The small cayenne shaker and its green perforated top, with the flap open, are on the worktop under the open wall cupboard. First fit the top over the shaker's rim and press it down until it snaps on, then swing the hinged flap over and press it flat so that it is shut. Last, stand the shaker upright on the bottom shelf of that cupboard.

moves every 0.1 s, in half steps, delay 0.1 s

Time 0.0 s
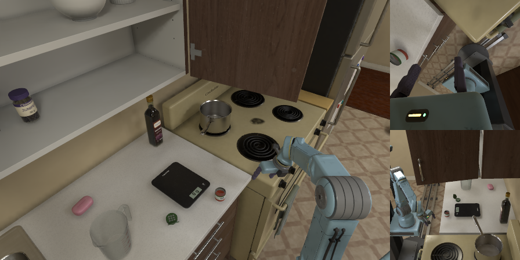C539 R577707423477596514595519523072e586626340

hold
R492500496500494500500
R478498492502484499500
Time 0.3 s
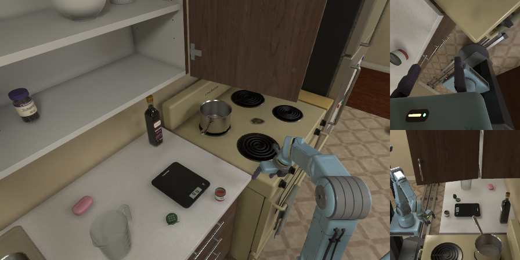C539 R576707423477596514595519525072e586626340

R461498488500474497500
R452498483500468497500
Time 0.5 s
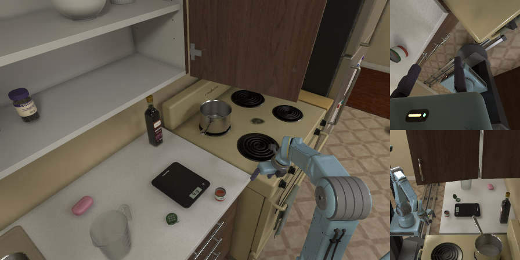C539 R574707422476596513593519531072e586626340

R445496481502464499500
R444496479502462499500
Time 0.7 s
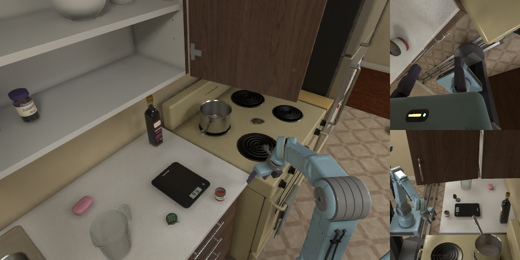C539 R566707419475596510587518546072e585626339

R445496481502462499500
R443498482503462497500
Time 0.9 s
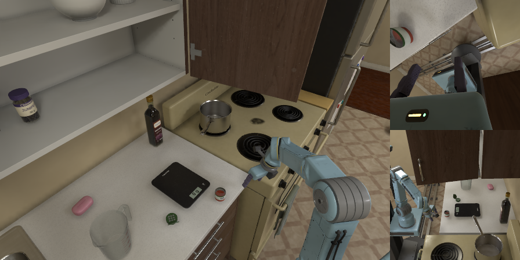C539 R561706417475597506580517558072e584626339

R443496482503462497500
R445498481502462499500
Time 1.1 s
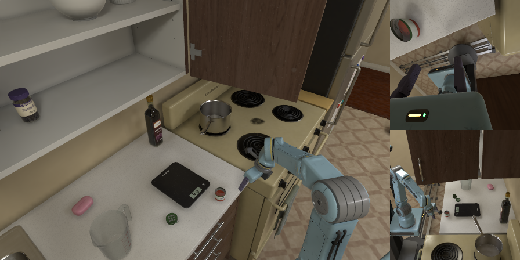C539 R554706415475597504570515570072e583626339

R445498481502462499500
R445498481502462499500
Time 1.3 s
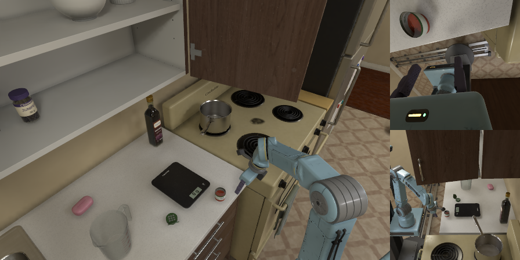C539 R548706413475597501559514579072e582626339

R446498483503464500500
R446498483503462500500
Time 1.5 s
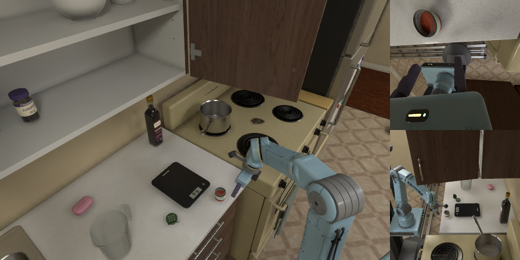C539 R542706411476597499548513587072e581626340

R443498482503462500500
R445498481503464500500
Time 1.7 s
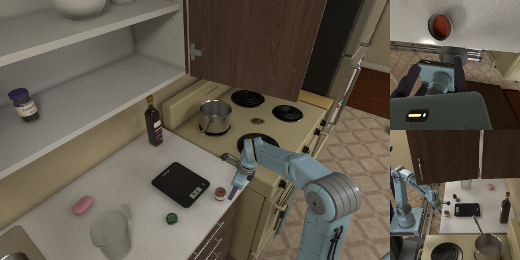C539 R538705410476597497538512592072e580626341

R444500479503462500500
R446500483503462500500
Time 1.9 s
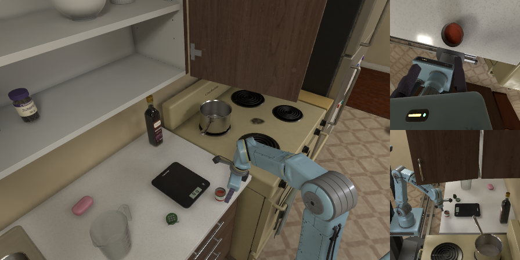C539 R530705407477597494521511597072e578627343

R446500483504462502500
R445500481503462503500
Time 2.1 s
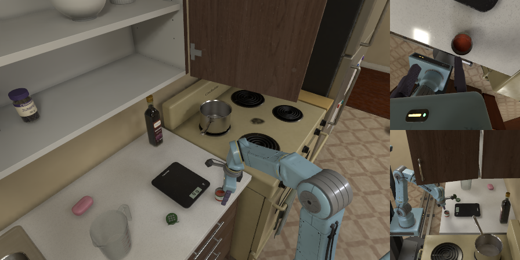C539 R524705406477597492507510599072e576627344

R445500481501462502500
R446500483503464503500
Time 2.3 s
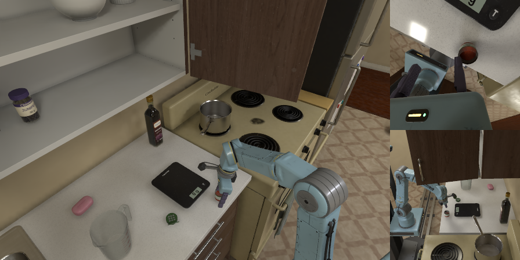C539 R520705404478597490496510599072e575628345

R445500481503462503500
R445502481503462503500
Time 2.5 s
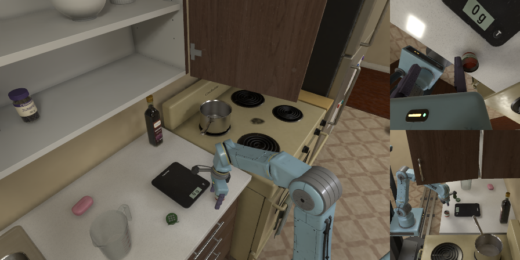C539 R514705402478597488482508598072e573628347

R445502481503462503500
R445502481503462503500
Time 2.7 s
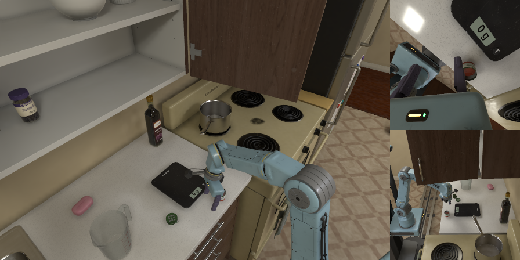C539 R508706400479597486468507594072e571629349

R443502482503462503500
R445502481501464504500
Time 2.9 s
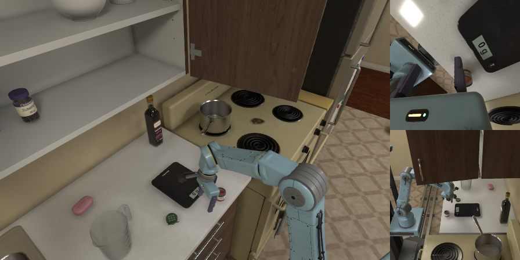C539 R500706398481597483451506587072e566631352

R445502481501462504500
R446502483501462504500
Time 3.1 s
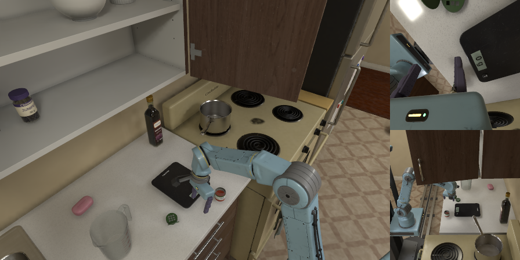C539 R494706395482596481439505579072e563632355

R446504483500464503500
R446504483498464504500e470520533
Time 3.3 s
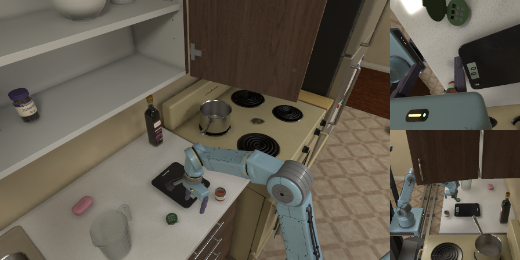C539 R488706394484596478429504570072e559634358

R446502483500462506500
R446502483500462506500
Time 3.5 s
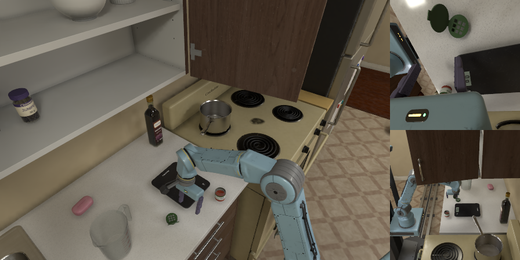C539 R482707392486596476419503559072e556636361

R444504479498462504500
R445504481498462504500
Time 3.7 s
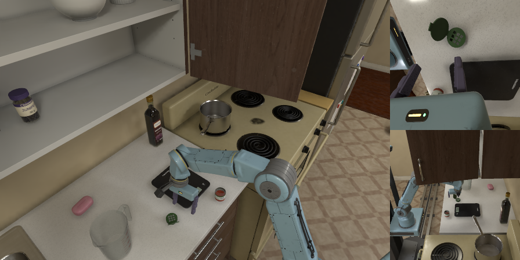C539 R478707390487596474413502550072e554638363

R453502485498468504500
R464502488498476504500
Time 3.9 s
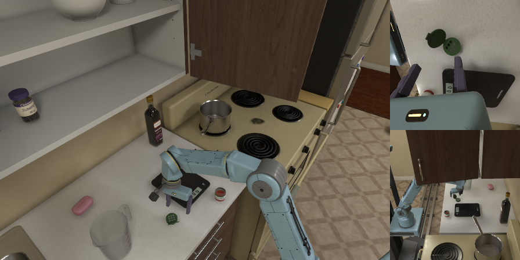C539 R471707388490595471406501535072e547642366

R479502494500486503500
R492500496
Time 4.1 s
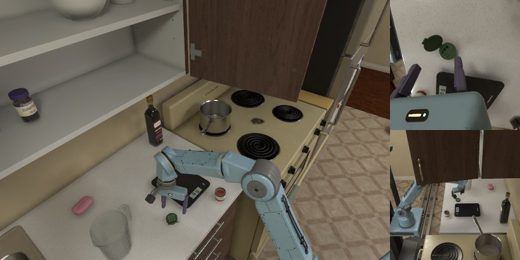C539 R468708387491595470404500529072e545644368

hold
R501502502500500500500
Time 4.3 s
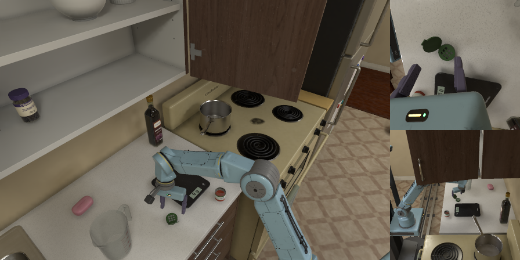C539 R468708387491595470404500529072e545644367

hold
R500500500
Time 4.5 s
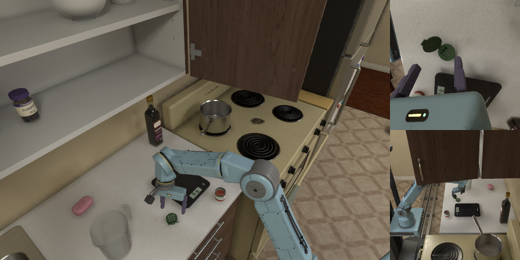C539 R468708387491595470404500529072e545644368

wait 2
R500504500500500500493
R501518502
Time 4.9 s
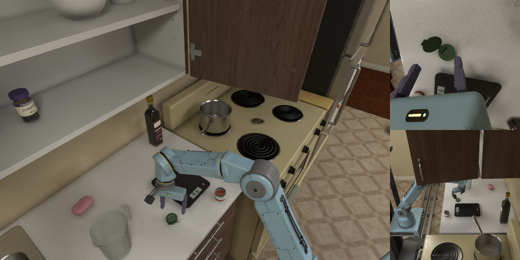C539 R468708387491595470404500529072e545644368

R501536502500502500488
R501546502
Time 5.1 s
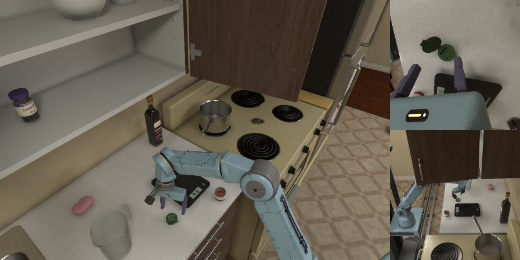C539 R468709387491595470404500528072e545644368

R502546499500502500486
R500540497
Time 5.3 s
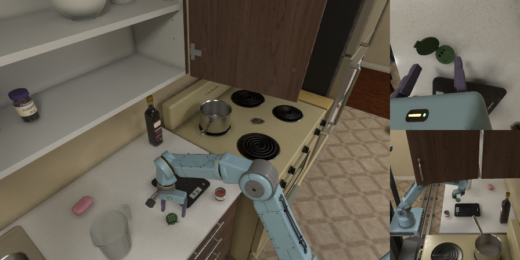C539 R468716387491595470404500529061e544645369

R497534497
R499528498
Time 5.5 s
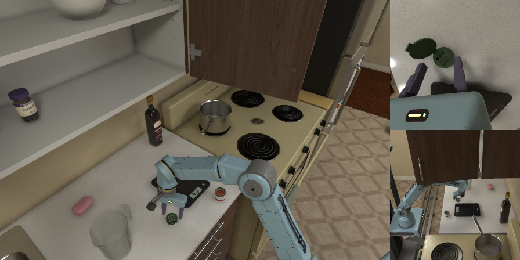C539 R468720387491595470405500530058e543646369

R500520497500500500494
R505510496
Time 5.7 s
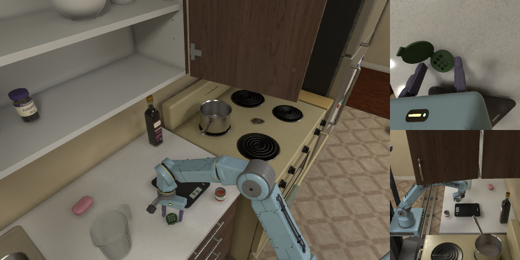C539 R468722387491595470405500530058e543646370

R506504498
hold
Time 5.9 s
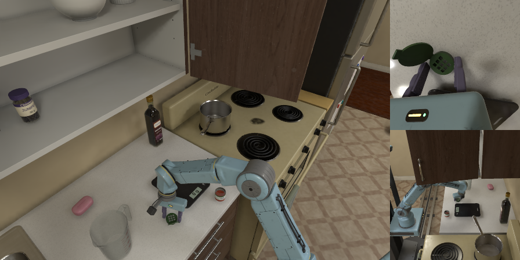C539 R468724386491595470405500530052e543646370

hold
R502500499500500500481
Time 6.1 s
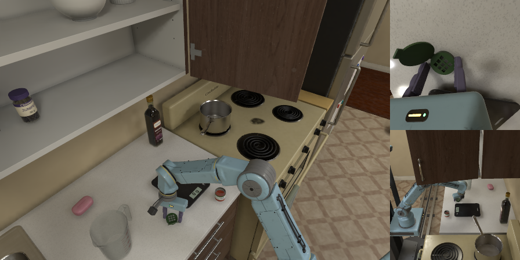C539 R469724386491595470405500530052e543646370

hold
R500500500
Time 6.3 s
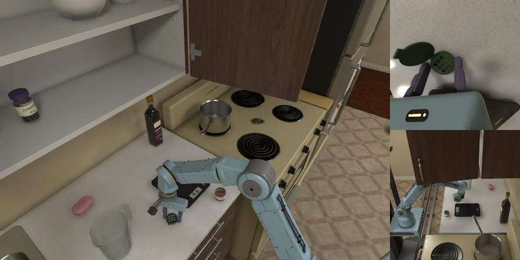C539 R469724386491595470405500530045e544646370

hold
hold
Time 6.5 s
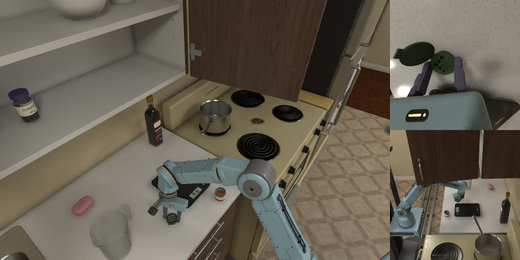C539 R469724386491595470405500530044e544646370

hold
R503474500500504500500
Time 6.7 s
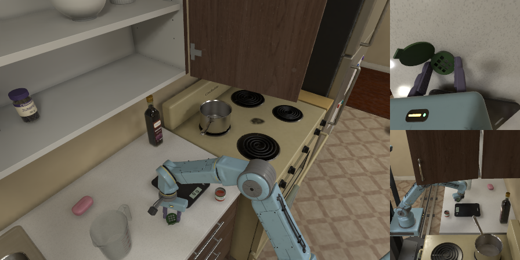C539 R469724386491595470405500530044e544646370

R508446504500510500500
R516420507500518500500e533476480
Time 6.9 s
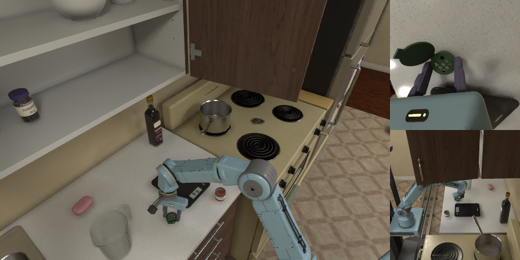C539 R469720386490595471405500532044e544645369

R525414511500524500500e540472477
R544428518500530500500
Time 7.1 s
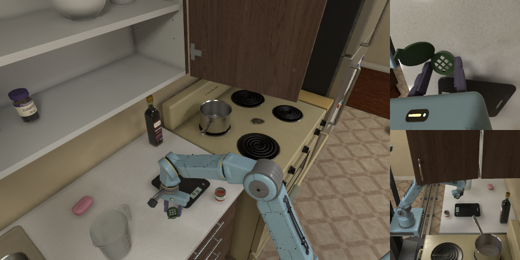C539 R472708388487595472409500542044e550641365

R563454525500532500500
R578478534500534500500
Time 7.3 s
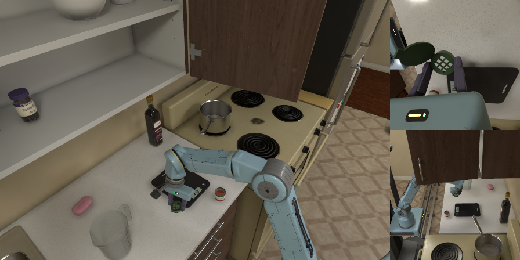C539 R479703390483595474415500553044e556637362

R584492534500536500500
R584500534499534498500
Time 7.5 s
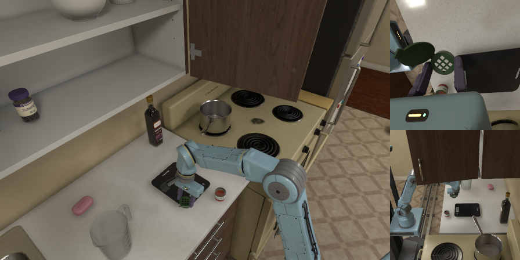C539 R488702394480595476423499564044e562634358

R588502536499534498500
R586502537500536500500
